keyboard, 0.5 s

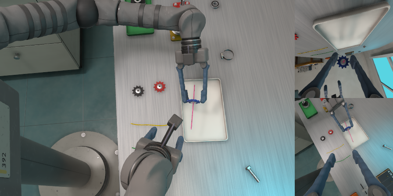R 16 751 141, 16 88 44, 94 0 -34, 60. L 116 878 299, 7 53 -85, 93 -35 -14, 43. Camera 959, -4 94 32, 100 5 0

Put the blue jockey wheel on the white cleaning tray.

L> d19 f21 w5 i4 e1 j14 x5
